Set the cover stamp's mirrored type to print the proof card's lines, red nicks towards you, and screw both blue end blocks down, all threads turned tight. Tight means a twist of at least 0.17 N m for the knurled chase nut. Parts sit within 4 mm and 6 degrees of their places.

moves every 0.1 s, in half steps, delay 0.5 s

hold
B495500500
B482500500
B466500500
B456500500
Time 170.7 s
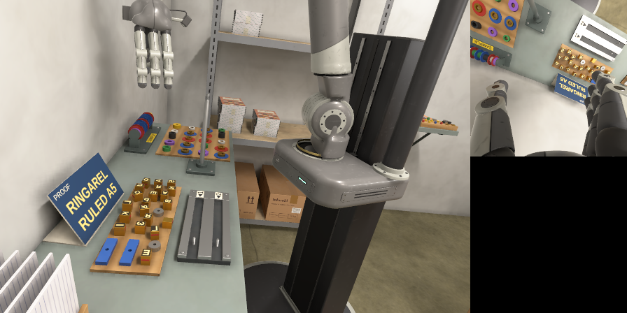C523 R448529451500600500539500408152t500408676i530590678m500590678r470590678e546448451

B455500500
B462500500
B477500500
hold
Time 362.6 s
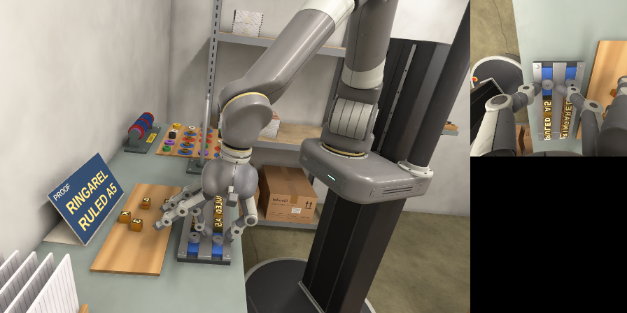C523 R504596382494600500401494491027t500473675i530624657m500524678r470625657e567457421

R500512500503488496500
R500514502500506500500
R501514504500508500500t500501501m500501501
hold
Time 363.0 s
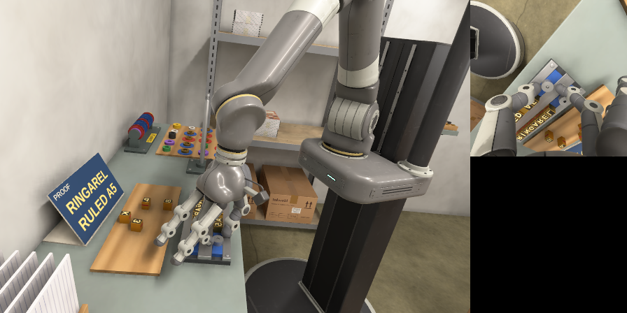C523 R504598382498600499430497428027t500473675i530624657m500524678r470625657e560458425

Rm500502501
hold
Rt500503501m500498501
Rt500504501m500497501
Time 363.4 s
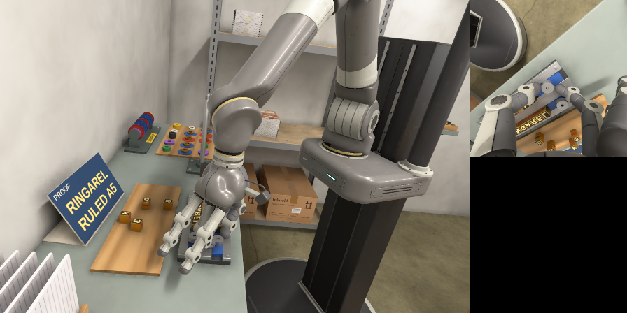C523 R504599382499600499437499422026t500474675i530624657m500523677r470625657e557459425

hold
Rt500505500m500496500
Rt500506499m500495500
hold
Rt500505498m500495498r500499501
Rt500513495i500495505m500482493r500494505
Rt500521491i500493506m500471486r500493506
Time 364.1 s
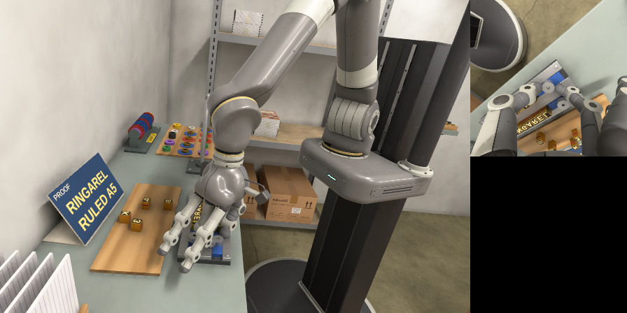C523 R504599382500600500437500423023t500476676i530624657m500522678r470625657e557459425

Rt500523491i500493506m500468485r500492506
R500514500500504502500i500492506r500492506
R500514500500516502500t500522491i500492506r500492506
R500512500498530502500i500492506r500492505
R500512500498538502500i500492505r500492505
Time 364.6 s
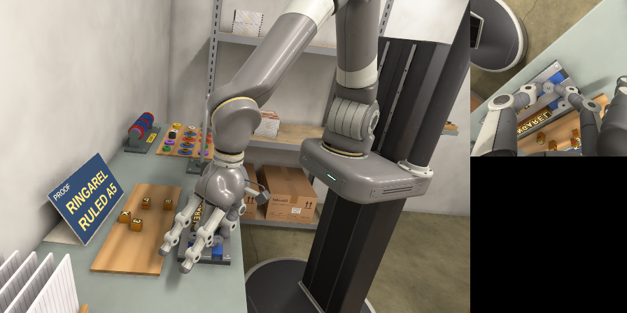C523 R504599382500600500436500423019t500477675i530622659m500519677r470622660e557459424

R500512500500540502500i500493505r500492505
R500512500500540502500i500495503r500492505
R500512500498540502500i500496502r500492505
R500512500498540500500i500500499r500493503
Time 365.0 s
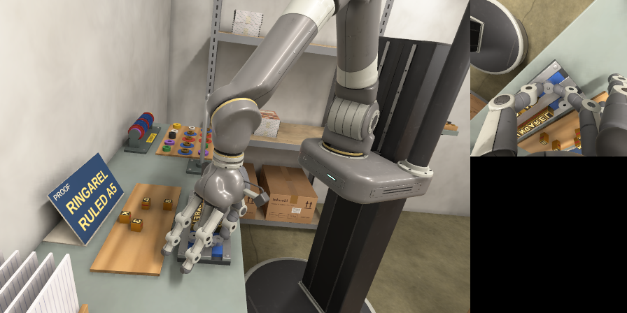C523 R504599382500600501430501428016t500479675i530612667m500518676r470612667e557459424

R500512500500540500500i500498501e509506481
R500512500500542502500i500496502r500497501
R500512500500542502500
R500512500500542500500
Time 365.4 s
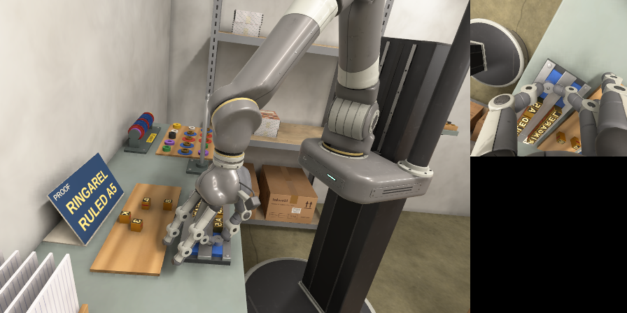C523 R504599382500600500413500450016t500479675i530604672m500518676r470602673e559459422

R500512500500542500500i500497501r500499501
R500512500500542502500
R500512500500542502500i500497501
R500512502502542500500i500497501r500499500
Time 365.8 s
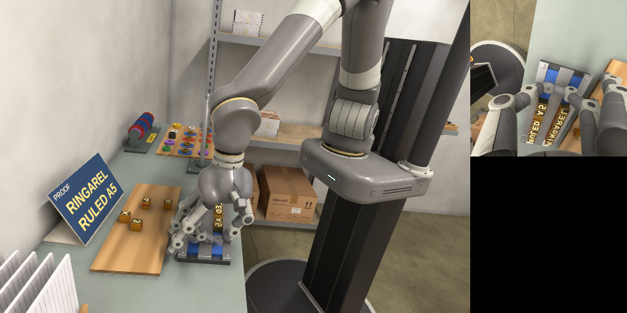C523 R504599382500600500403500477016t500479675i530601674m500519677r470596676e561459420

R499512506502540500500
R501512508500526500500
hold
hold
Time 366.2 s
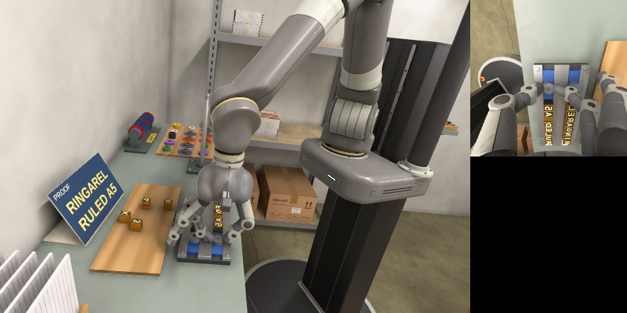C523 R504599381500600500400500505017t500479675i530597675m500519677r470595676e563460418

R503510509t500515495m500476490
R503508509t500505498m500491497
R502506510t500499500m500501500
R501502508502500500500t500498500m500502500
